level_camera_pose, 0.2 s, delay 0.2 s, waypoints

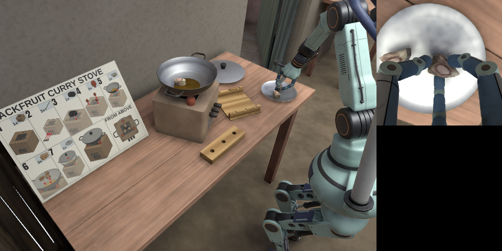R 489 868 1256, -30 94 14, 69 11 71, 27, tips 0 -21 146, 19 11 146, -19 11 147. Base. Camera 899, 0 68 74, 100 0 0
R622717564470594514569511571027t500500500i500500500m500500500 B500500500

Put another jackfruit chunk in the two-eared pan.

R620708563470594514569511572013t500505498i491495496m509494496
